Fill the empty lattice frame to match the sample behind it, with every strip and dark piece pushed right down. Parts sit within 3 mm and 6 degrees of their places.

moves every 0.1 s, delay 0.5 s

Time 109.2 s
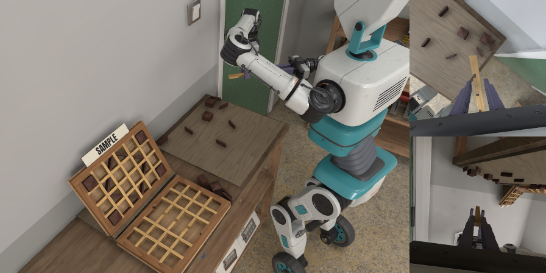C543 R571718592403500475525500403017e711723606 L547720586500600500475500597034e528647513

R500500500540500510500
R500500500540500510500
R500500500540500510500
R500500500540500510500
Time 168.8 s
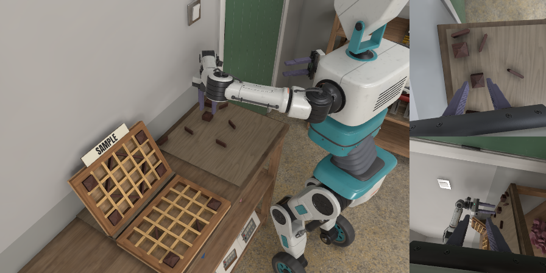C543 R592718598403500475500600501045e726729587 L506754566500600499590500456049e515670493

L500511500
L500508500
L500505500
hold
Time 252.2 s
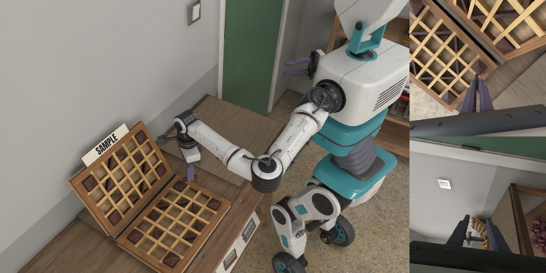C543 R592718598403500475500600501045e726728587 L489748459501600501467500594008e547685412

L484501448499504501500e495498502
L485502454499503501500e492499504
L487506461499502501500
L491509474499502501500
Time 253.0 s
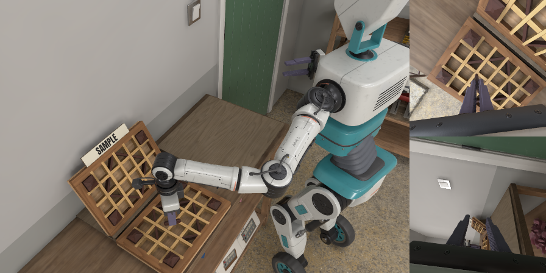C543 R592718598403500475500600501045e726728587 L476748414501600501476499597008e551686409

hold
hold
L500502500
L500505500
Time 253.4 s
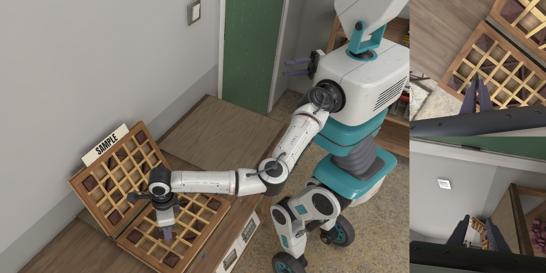C543 R592718598403500475500600501045e726728587 L474752405500600501478499598008e549685410

L500506501
L500505501
L500505500
L500505500
L500505500
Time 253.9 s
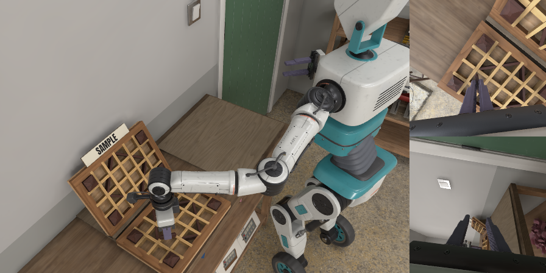C543 R592718598403500475500600501045e726728587 L474752405500600500478500598008e549685410

L500505500
L500505500
L500505500
L500506500
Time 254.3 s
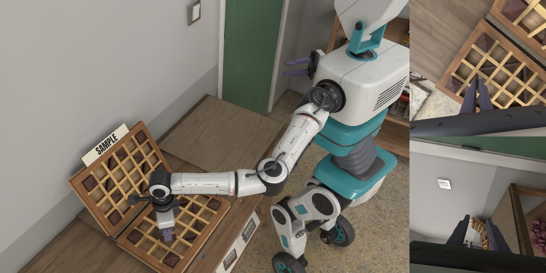C543 R592718598403500475500600501045e726728587 L474755406500600500478500598008e549686410

L500506500
hold
L500501500
L500501500
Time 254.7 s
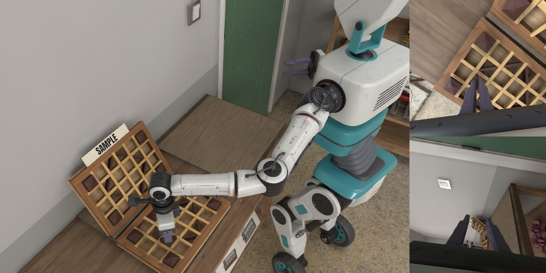C543 R592718598403500475500600501045e726728587 L474757406500600500478500598008e549686410

hold
hold
L500500500500500500510
hold
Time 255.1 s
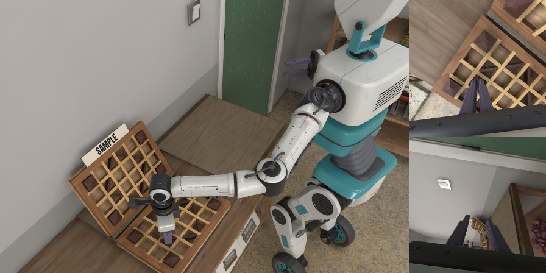C543 R592718598403500475500600501045e726728587 L474759406500600500478500598008e549686411

hold
hold
L500500500500500500482
L500498500
L500495500
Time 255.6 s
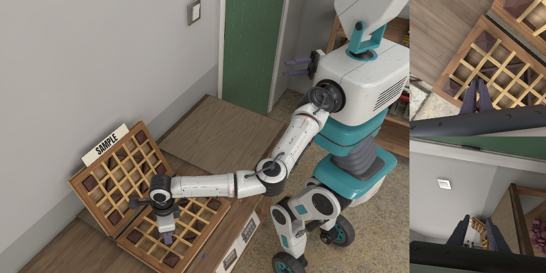C543 R592718598403500475500600501045e726728587 L474759406500600501478500598008e549686411

hold
L500500500
L500504499
L500506500
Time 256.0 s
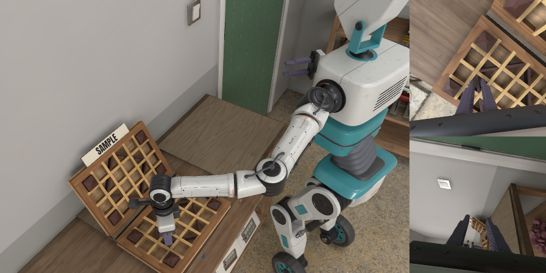C543 R592718598403500475500600501045e726728587 L474759406500600501478500598018e549686411

L500505500e499504501
hold
hold
L500500500
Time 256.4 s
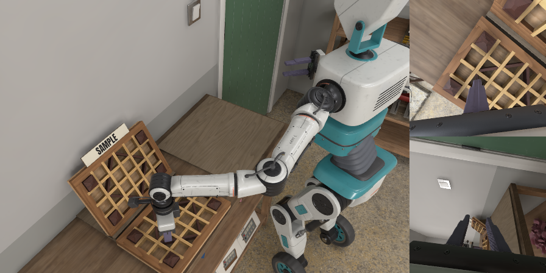C543 R592718598403500475500600501045e726728587 L474758406500600500478500598000e549686411

L501492500
L502481500
L508470501
L515463501499500500540e514499491
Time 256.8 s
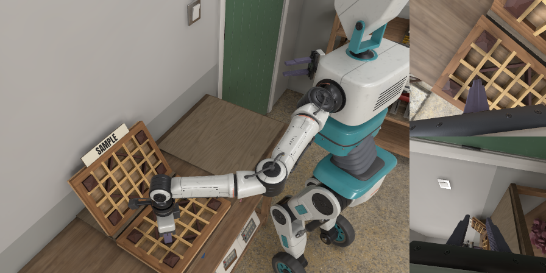C543 R592718598403500475500600501045e726728587 L474760406500600500478500598000e548687411

L520458501500500500540
L523457501500500499540e517488489
L522460502500500499540e514481490
L518464502500500499540e512478492
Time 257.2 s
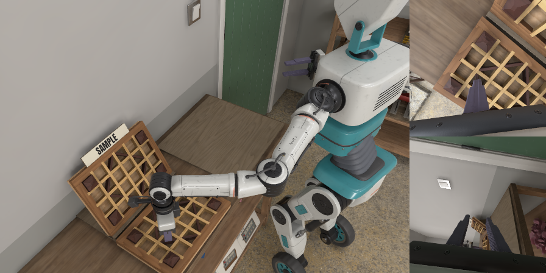C543 R591718597403500475500600501045e726728587 L474756406500600501478499598000e549686410

L512474502500500499540e510478494
L508483501500500499540e505485497
L504492500500500500540e503492498
L501498500501500500540
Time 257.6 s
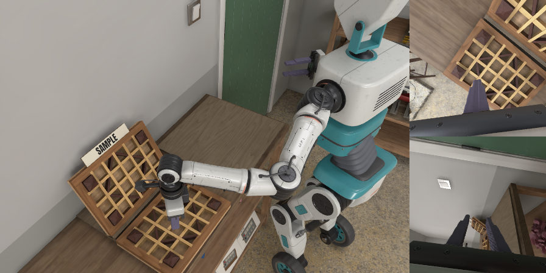C543 R591718597403500475500600500045e726728587 L482738406500600500478500598000e557684406

L500500500501500500529
hold
hold
hold
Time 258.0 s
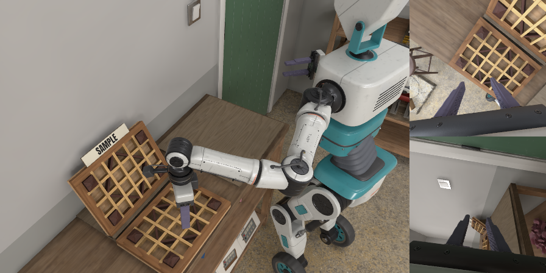C543 R592718598403500475500600500045e726728587 L488726407500600499478501598079e561676403

hold
hold
hold
hold
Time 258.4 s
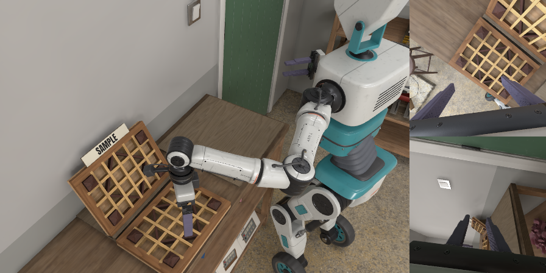C543 R592718598403500475500600500045e726728587 L488725407500600500478500598128e562675403

hold
hold
hold
hold
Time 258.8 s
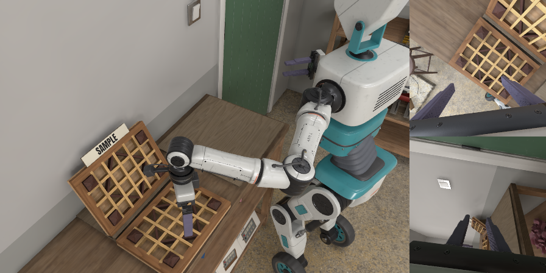C543 R592718598403500475500600501045e726728587 L488725407500600500478500598128e562675403

hold
hold
hold
hold
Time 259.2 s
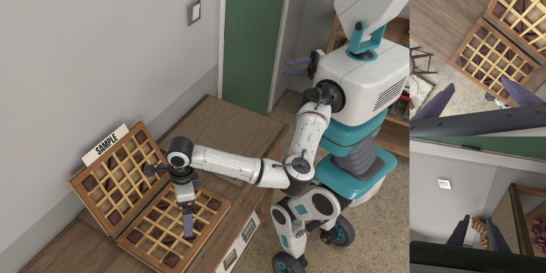C543 R592718598403500475500600501045e726728587 L488725407500600500478500598128e562675403

done
